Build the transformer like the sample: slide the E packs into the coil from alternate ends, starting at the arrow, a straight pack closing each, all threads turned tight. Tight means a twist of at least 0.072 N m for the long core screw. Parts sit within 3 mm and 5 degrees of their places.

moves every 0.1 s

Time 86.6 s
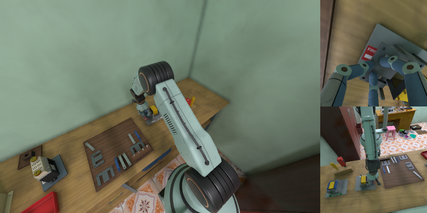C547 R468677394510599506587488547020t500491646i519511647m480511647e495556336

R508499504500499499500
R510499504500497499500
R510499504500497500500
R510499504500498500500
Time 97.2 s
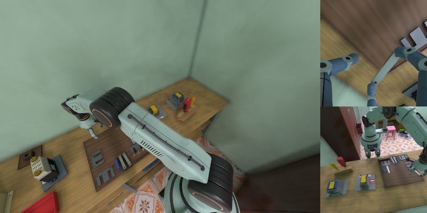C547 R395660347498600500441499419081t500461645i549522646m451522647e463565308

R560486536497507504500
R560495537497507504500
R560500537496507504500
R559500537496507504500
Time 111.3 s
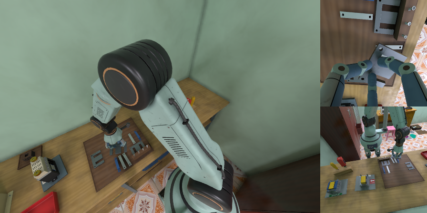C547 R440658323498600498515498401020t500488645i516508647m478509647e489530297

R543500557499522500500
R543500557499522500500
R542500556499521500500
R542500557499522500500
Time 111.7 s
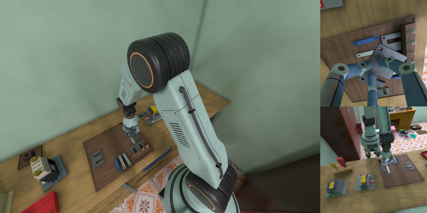C547 R458658347496600496483496402020t500488645i516508647m478509647e498529308

R542500557500521500500
R542500557499521500500
R542500557499522500500
R542500556499521500500
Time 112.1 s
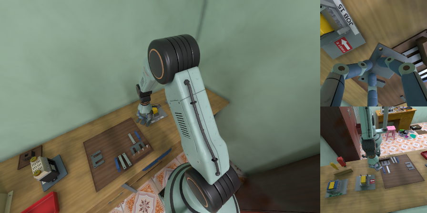C547 R476658371494600496453494412020t500488645i516508647m478509647e506533320

R542500555499521500500
R542500556499521500500
R543500556499521500500
R543500556499522500500
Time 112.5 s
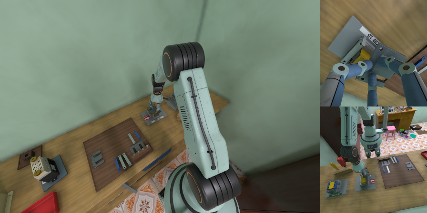C547 R494659395492600495428491431020t500488645i516508647m478509647e515540332

R541502554499521500500
R537508550498519500500
R530517541499516500500
R519527526500510499500
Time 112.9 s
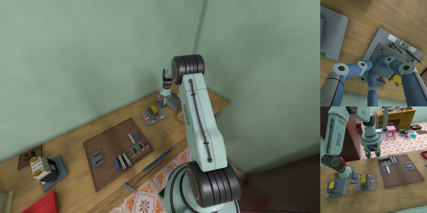C547 R508664415491599495412490453020t500488645i516508647m477509647e523553345

R508532512500505500500
R501527503
R498516499501500500500
R495509496
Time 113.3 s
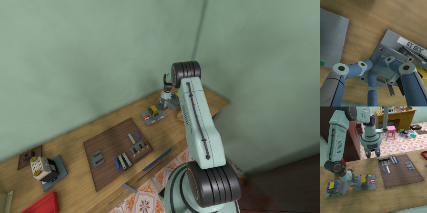C547 R509674416491600495411490455020t500488645i516508647m478509647e523561350

R493506495
hold
hold
hold
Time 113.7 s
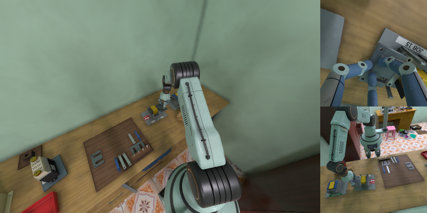C547 R507675415491600495411490455020t500488645i516508647m478509647e522561350

R498498498500502500500
R497497496500504500500
R496497495500504500500
R495498496
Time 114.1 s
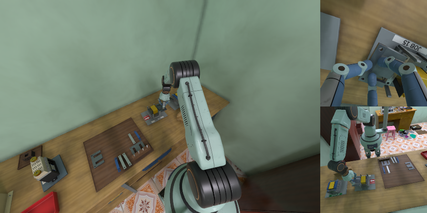C547 R506675414492600496409491459020t500488645i516508647m478509647e522560349

R495499498
R497499498
R499499498
R500499497
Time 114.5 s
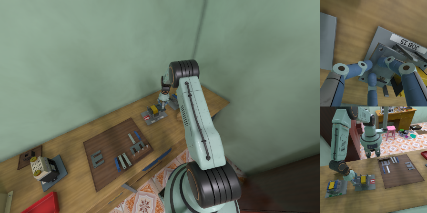C547 R505675413492600496409491459020t500488645i516508647m478509647e521559349

R498499497500499500500
R496499497
R494500497499498500500
R493500497499497501500
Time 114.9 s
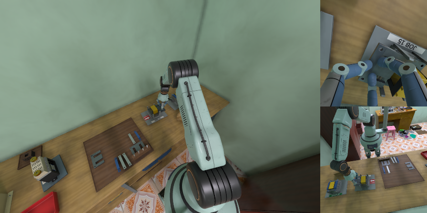C547 R503675412492600495410490457020t500488645i516508647m477509647e520559348

R494499497
R494499496
R492499496500499500500
R490499496500497500500
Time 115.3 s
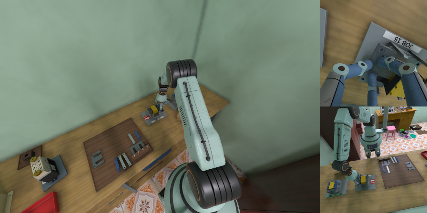C547 R500675410491599495411490455020t500488645i516508647m477509647e519558348

R489499496500497500500
R490499496500498500500
R494499497
R497499498i475487483
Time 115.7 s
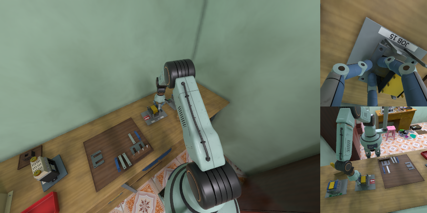C547 R496675409492600495412490453020t500488645i516508647m477509647e516558347

Rt500509494i482491488m521491489
R500500500t500496499i495499496m510498496
Rt500487501i505504499m502503499
Rt500486503i506506500m500504500
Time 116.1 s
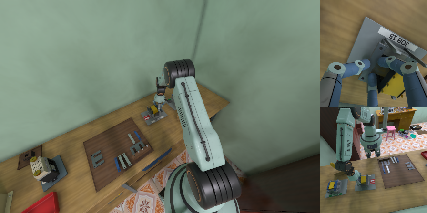C547 R496675409492600495412490453026t500481645i518509646m478510646e516558347

Rt500489502i506507500m500505500
Rt500496501i505504501
Ri502501500m500501500
Rt500501500
Ri499499500m499501500
R500499500
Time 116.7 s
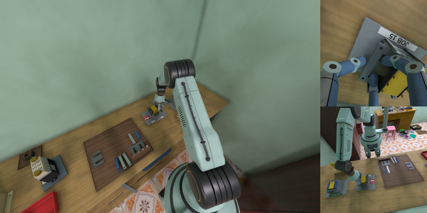C547 R496675409492599494412490453035t500475647i523513646m478512646e516558347

R500497500
R500496500
R500495500
R503494502t500501500m501500500
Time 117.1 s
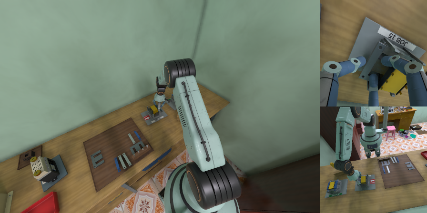C547 R496673409492599494412490453035t500475647i522512646m477513646e517557346

R512497509499497502500t500504498i495497498m505497498
R520503516498495505500t500508497i490494496m510494496
R519507514498496504500t500511496i487493494m513492494
R513508509t500499501i501501501m499500501
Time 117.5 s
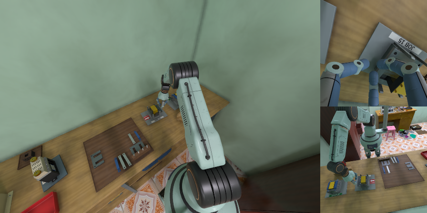C547 R503674414487599492416485449013t500484643i512507642m488507642e521561349

R506508504t500494503i507504504m493504504
R501509500
R498507498
R495503497
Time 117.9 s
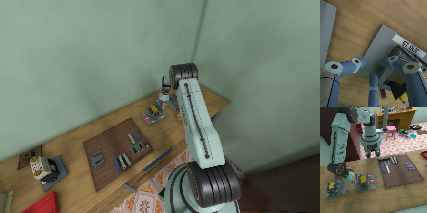C547 R504677414487599492416485449031t500477647i520511647m480512647e522563351

R492499496t500499500
R491498495
R491499494
R491499494
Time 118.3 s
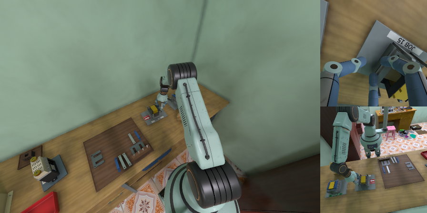C547 R500677412487599492415485449031t500476647i520511647m479511647e520562350

R492499495
R494499497
R496499498m500501500
R497500499
